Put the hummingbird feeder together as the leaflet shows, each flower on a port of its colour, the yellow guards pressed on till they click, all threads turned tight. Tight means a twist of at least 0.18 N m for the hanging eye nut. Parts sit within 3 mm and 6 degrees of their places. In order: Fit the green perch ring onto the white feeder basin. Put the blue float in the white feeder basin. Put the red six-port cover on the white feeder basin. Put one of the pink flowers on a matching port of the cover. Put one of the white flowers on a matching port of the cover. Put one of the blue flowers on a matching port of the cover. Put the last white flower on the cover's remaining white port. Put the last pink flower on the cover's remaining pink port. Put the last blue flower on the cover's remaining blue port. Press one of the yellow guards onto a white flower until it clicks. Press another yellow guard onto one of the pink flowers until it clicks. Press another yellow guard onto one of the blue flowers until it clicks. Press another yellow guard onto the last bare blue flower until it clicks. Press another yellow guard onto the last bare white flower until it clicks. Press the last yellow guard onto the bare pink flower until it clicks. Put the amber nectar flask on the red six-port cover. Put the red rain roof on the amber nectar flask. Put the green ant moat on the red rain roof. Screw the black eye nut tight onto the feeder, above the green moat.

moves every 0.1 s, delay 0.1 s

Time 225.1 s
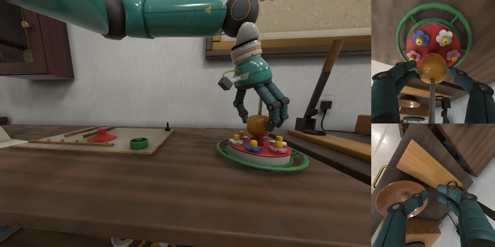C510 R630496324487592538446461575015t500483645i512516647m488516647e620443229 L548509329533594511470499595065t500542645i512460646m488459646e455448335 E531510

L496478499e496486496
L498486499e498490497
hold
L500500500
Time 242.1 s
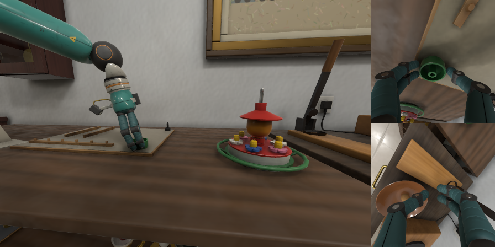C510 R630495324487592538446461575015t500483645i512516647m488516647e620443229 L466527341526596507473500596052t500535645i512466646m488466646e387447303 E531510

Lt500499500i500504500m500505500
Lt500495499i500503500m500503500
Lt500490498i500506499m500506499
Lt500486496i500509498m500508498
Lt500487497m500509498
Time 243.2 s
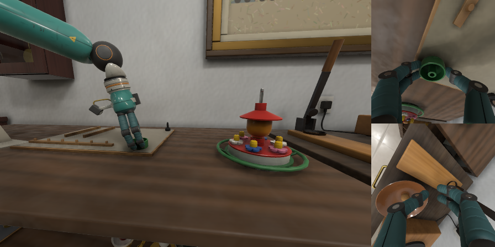C510 R630495324487592538446461575015t500483645i512516647m488516647e620443229 L466527341526596507473500596044t500530645i512469646m488469646e387447303 E531510

L500490500
L506483501
L516479504
L528475504
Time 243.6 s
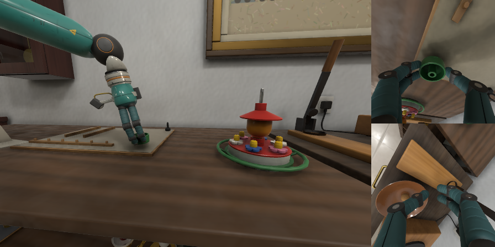C509 R630495324487592538446461575015t500483645i512516647m488516647e620443229 L468522341526596507473500596044t500530645i512469646m488469646e387447303 E531510

L539472503
L546469500500499500500
L548468495e533496530
L550467493
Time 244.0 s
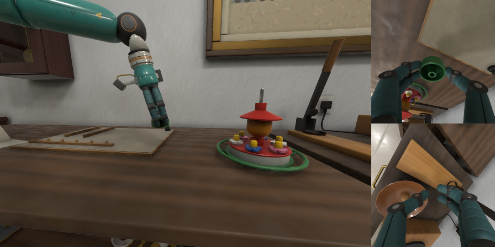C510 R630496324487592538446461575015t500483645i512516647m488516647e620443229 L485509341526596507472500596044t500530645i512470646m488469646e396448313 E531510

L550467492
L549468491500499500500
L549468491
L551468490
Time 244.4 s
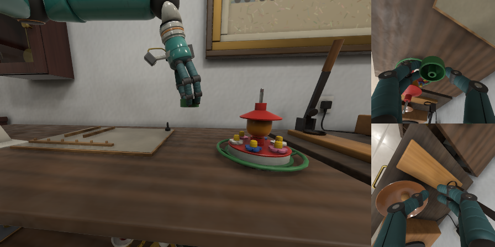C510 R630495324487592538446461575015t500483645i512516647m488516647e620443229 L506494337526596508472500596044t500530645i512470646m488469646e414444325 E531510

L551470490e552484512
L551474490500499500500
L552479490
L549487490
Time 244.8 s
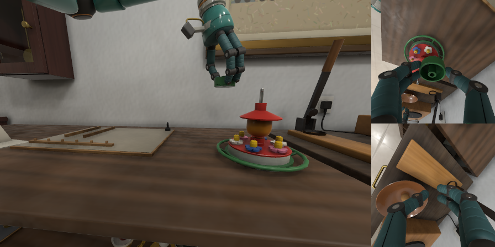C510 R630495324487592538446461575015t500483645i512516647m488516647e620443229 L529482333525596507471500596044t500530645i512470646m488469646e437438331 E531510

L542496492
L531502494
L520503496
L512502497
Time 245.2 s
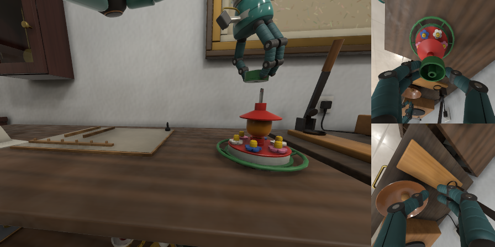C510 R630496324487592538446461575015t500483645i512516647m488516647e620443229 L545481329525597508471500596044t500530645i512470646m488469646e455437331 E531510

L507502499500499499500
L504501500
hold
hold
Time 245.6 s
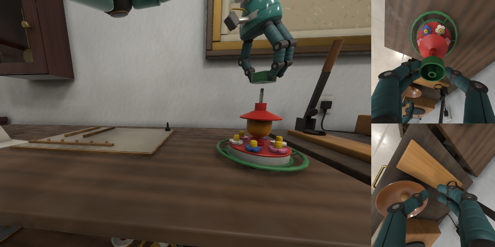C510 R630495324487592538446461575015t500483645i512516647m488516647e620443229 L548481329526596508470500595044t500530645i512470646m488469646e459437331 E531510

hold
L499503500
L499505500
L500506500
L500506499
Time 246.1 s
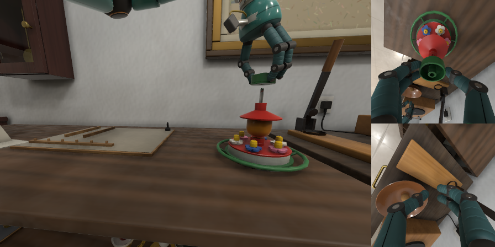C510 R630495324487592538446461575015t500483645i512516647m488516647e620443229 L548483329526596508470500595044t500530645i512470646m488469646e459437331 E531510

L500506499499501500500
L500506500
L500505500
L500504500
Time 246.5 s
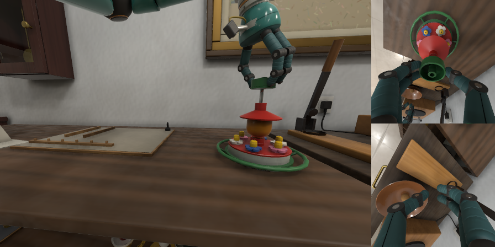C510 R630495324487592538446461575015t500483645i512516647m488516647e620443229 L548485329526596507471501596044t500530645i512470646m488469646e459439332 E531510

L500504500
L500504500
L500503500
hold
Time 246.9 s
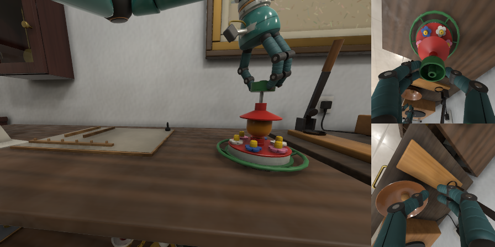C510 R630495324487592538446461575015t500483645i512516647m488516647e620443229 L548487329526596507470501596044t500531645i512470646m488469646e458439332 E531510

hold
L500507500
L500513500
L499516500
L500519500
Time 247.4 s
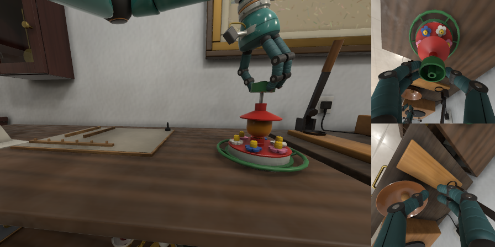C509 R630495324487592538446461575015t500483645i512516647m488516647e620443229 L548488329527596507470501595044t500530645i512470646m488469646e458440333 E531510

L501509500
L500504499
L500503500
L500503500
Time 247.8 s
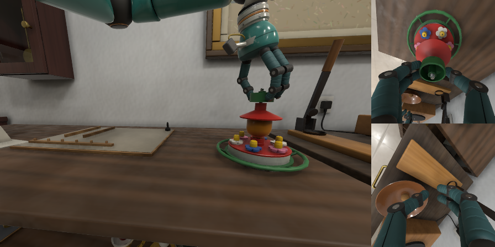C510 R630495324487592538446461575015t500483645i512516647m488516647e620443229 L548493328526596507470501596044t500531645i512470646m488470646e458442333 E531510

hold
hold
Lt500490498i500508498m500508498
Lt500497500i500503500m500503500
Lt500501500i500499500m500499500
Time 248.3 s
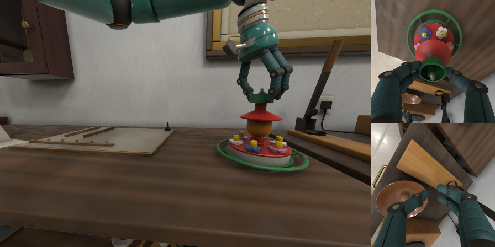C509 R630495324487592538446461575015t500483645i512516647m488516647e620443229 L548494329526596507470501596044t500531645i512470646m488470646e458443333 E531510

Lt500502500i500498500m500498500
Lt500503500i500496500m500496500
Lt500504500i500495500m500496500
Lt500506500i500494500m500494500
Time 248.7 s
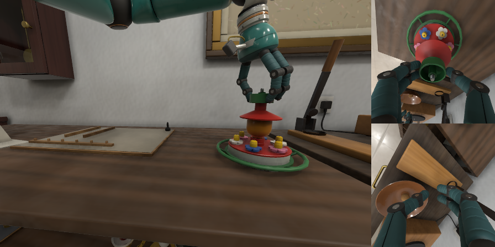C510 R630496324487592538446461575015t500483645i512516647m488516647e620443229 L548494329526596507470501596050t500534645i512467647m488467647e458443333 E531510

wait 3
Li500499500
hold
hold
L499494500e499494498
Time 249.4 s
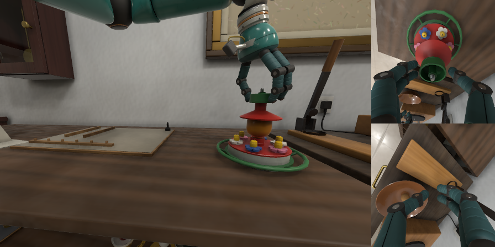C510 R630495324487592538446461575015t500483645i512516647m488516647e620443229 L548494329526596507470501596060t500539645i512462646m488462647e458443333 E531510

L498488500
L498484500
L498484499
L499490500
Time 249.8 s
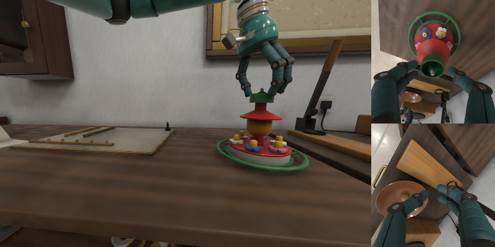C509 R630495324487592538446461575015t500483645i512516647m488516647e620442229 L547489328526596507470501596060t500539645i512462646m488462647e458440333 E531510

hold
hold
hold
L491498501500497500500t500492500i500508500m500508500
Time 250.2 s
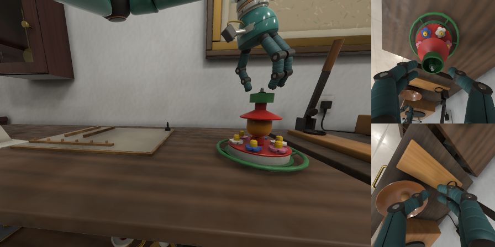C510 R630495324487592538446461575015t500483645i512516647m488516647e620442229 L547487328526596507470501596060t500539645i512462646m488462647e457439332 E531510

L481496503500494501500t500488500i500512500m500512500
L470495509499490502500t500488500i500512500m500512500
L464498516498487503500t500496499i500503499m500503499
L460506526497483504500t500486496i500511497m500511497
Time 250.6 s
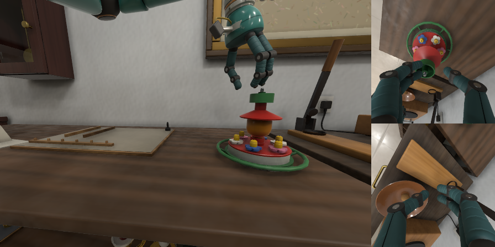C509 R630495324487592538446461575015t500483645i512516647m488516647e620443229 L537485331523597509460501592039t500528646i512472647m488472647e451438332 E531510

L460513535497481505500t500496499i500503499m500503499
L462517540496480506500t500489497i500509498m500509498e477505499
L464519542496480506500t500505502i500498502m500498502
L465519542496480504500i500497502
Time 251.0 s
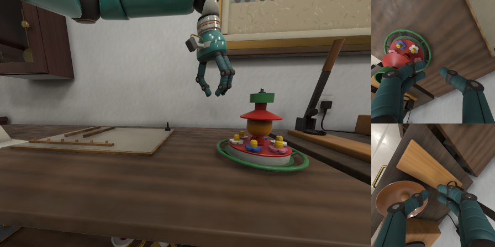C510 R630495324487592538446461575015t500483645i512516647m488516647e620442229 L520491347514599509436502576023t500520643i512479645m488479645e439440332 E531510

L465520542496480504500
L465520543496480503500
L465520543496481503500
L465520542497481502500
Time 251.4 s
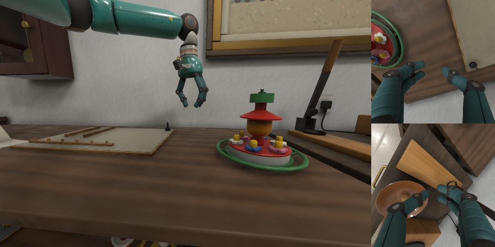C510 R630495324487592538446461575015t500483645i512516647m488516647e620443229 L505500365507600505416503554033t500526645i512475647m488476647e433445332 E531510

L465519541497481502500e496507501
L466518541498481501500
L468518539499482501500
L472516533499485501500
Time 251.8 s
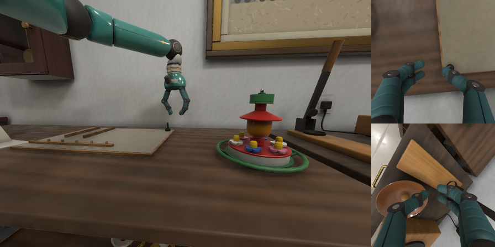C510 R629495322487592538446461575015t500483645i512516647m488516647e618442227 L488508382504600501404503528033t500526645i512475647m488476647e429448331 E531510

L479512525500488501500
L485508517500492500500
L490505512500495500500
L495503507500497500500
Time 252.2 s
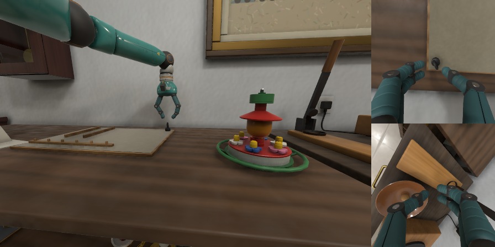C510 R629495322487592538446461575015t500483645i512516647m488516647e618442227 L480512391503600500401503512033t500526645i512475647m488476647e430452333 E531510

L498502503500498500500
hold
L500500501
hold
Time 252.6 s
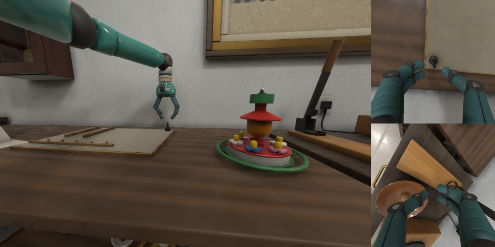C510 R629495322487592538446461575015t500483645i512516647m488516647e618442227 L479513393503600500401503510033t500526645i512475647m488476647e431453333 E531510

L500500500
L500502499
L499510500
L499519500
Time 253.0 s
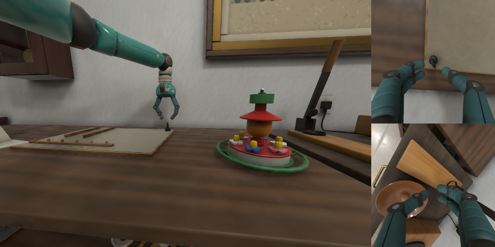C510 R629495322487592538446461575015t500483645i512516647m488516647e618442227 L479514393503600501401503510033t500526645i512475647m488476647e431453333 E531510

L499525500
L500526500
L500521499
L500514499
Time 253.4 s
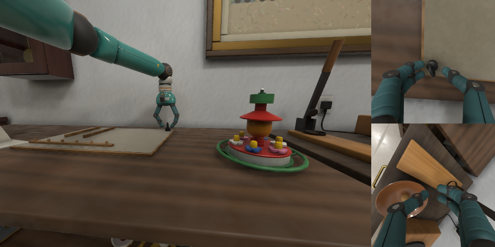C510 R629495322487592538446461575015t500483645i512516647m488516647e618442227 L478524393503600500401503510033t500526645i512475647m488476647e431457334 E531510

L500508500
L500504500
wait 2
Lt500492500i500509500m500509500
Lt500489501i500512500m500512500
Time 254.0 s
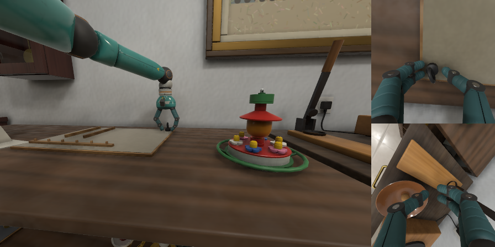C510 R629495322487592538446461575015t500483645i512516647m488516647e618442227 L478527393503600501401503510033t500526645i512475647m488476647e431458334 E531510

L500502500500500500500t500489500i500512500
Lt500495500i500506500
Lt500497499i500502499m500502499
Lt500492496i500505497m500506497
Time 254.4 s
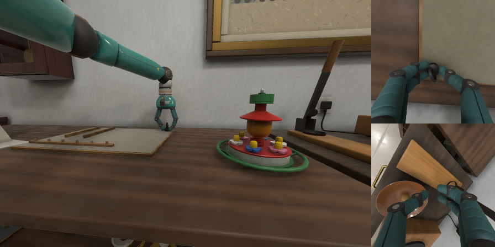C510 R629495322487592538446461575015t500483645i512516647m488516647e618442227 L478527393503600501400503509018t500520646i512484648m488484648e431458334 E531510

Lt500487495i500508496m500509496
Lt500487495i500509497
L501502500i500509497
hold
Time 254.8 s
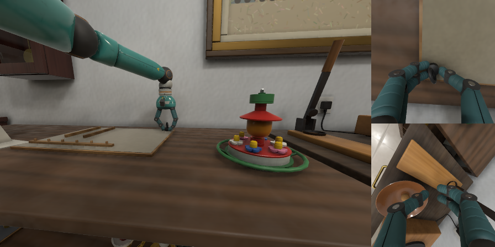C510 R629495322487592538446461575015t500483645i512516647m488516647e618442227 L478527393503600501400503509016t500518645i512485646m488485646e431458334 E531510

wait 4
L501498500
L501492500
L504484497
L510478490500502500500
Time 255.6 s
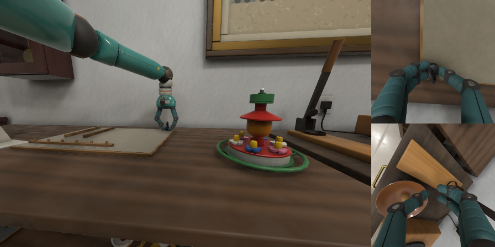C510 R629495322487592538446461575015t500483645i512516647m488516647e618442227 L478526393503600501401503510016t500518645i512485646m488485646e431458334 E531510

L519475482500503500500
L528472474500504500500e503483498
L534470469500505500500e506482498
L536470467500506500500e508484498
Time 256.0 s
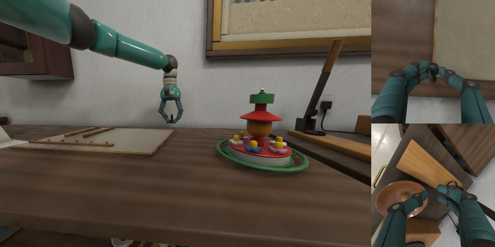C510 R629495322487592538446461575015t500483645i512516647m488516647e618442227 L486515386503600501401503514016t500518645i512485646m488485646e431452333 E531510

L537470466499506500500
L538469466499506500500
L537469466500506500500
L538470466500506500500
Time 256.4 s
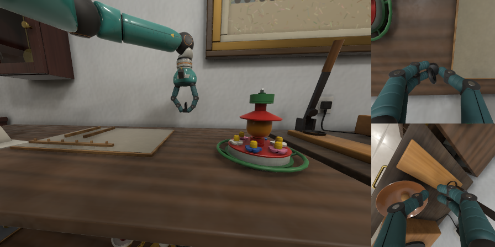C510 R629495322487592538446461575015t500483645i512516647m488516647e618442227 L502502371503600501403503522016t500518645i512485646m488485646e436446332 E531510

L538471466499505500500
L538472465499506500500
L539474464500506500500e529484495
L540477464500506500500e533485494
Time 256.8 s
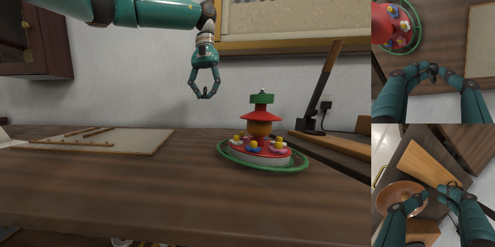C510 R629495322487592538446461575015t500483645i512516647m488516647e618442227 L518489356503600500405503531016t500518645i512485646m488485646e446440332 E531510

L540482464499506500500e534488493
L540489464499506500500
L537496467500506500500
L531500473500505499500
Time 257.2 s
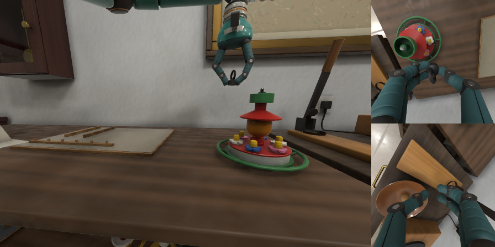C509 R630495324487592538446461575015t500483645i512516647m488516647e620443229 L537482341502600500408502539016t500518645i512485646m488485646e462435330 E531510

L522502480500503499500
L514502487500502500500
L509502492500502500500
L505501496
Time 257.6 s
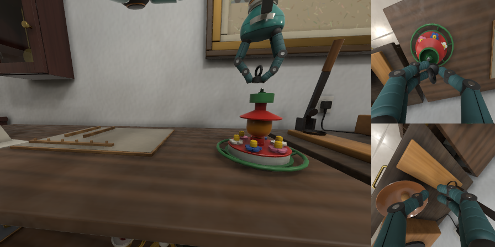C509 R630495324487592538446461575015t500483645i512516647m488516647e620442229 L547482332503600500410502544016t500518645i512485646m488485646e472435328 E531510

L502501498
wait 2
L500500500
hold
L500501499500500499500
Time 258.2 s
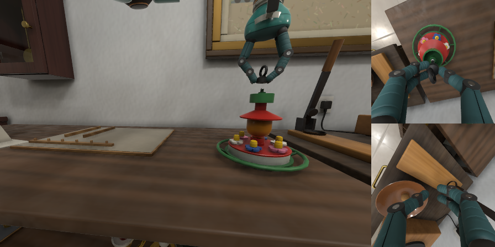C510 R630495324487592538446461575015t500483645i512516647m488516647e620443229 L549482331503600500411503545016t500518645i512485646m488485646e473435327 E531510

L499503497500500498500
L498505496501500498500
L498505496
L498505497500500499500
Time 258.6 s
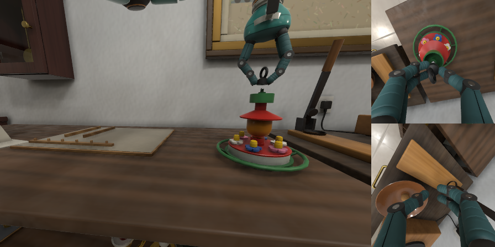C510 R630495324487592538446461575015t500483645i512516647m488516647e620443229 L549484329505600501411504545016t500518645i512485646m488485646e471435328 E531510

L499505498500500499500
L500505499
L500505499
L500505499
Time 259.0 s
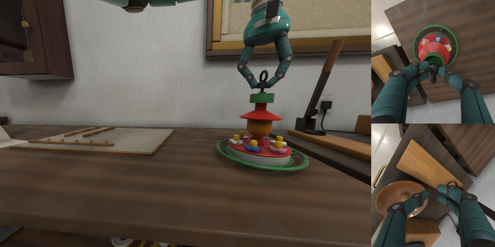C510 R630495324487592538446461575015t500483645i512516647m488516647e620443229 L548486329506600501411505545016t500518645i512485646m488485646e470436329 E531510

L500504500
L500503500
hold
hold
L500503500500512500500
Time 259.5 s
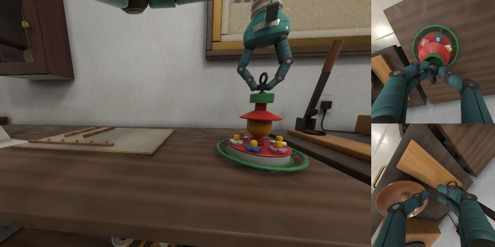C509 R630495324487592538446461575015t500483645i512516647m488516647e620443229 L548487329506600501411505545015t500518645i512485646m488485646e470437329 E531510

L500503501500526500500
L501503501500540500500
L501503501500551500500
L501503501500557500500
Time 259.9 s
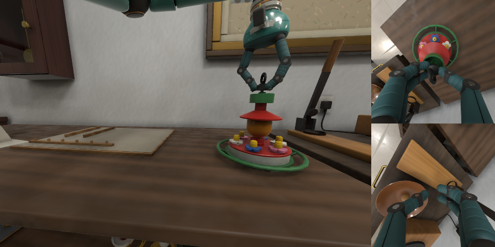C509 R630495324487592538446461575015t500483645i512516647m488516647e620443229 L548487329506600499431505573015t500518645i512485646m488486646e470439330 E531510

L502503500500559500500
L502503500500558500500e508506500
L502503500500558500500
L502503500500559500500
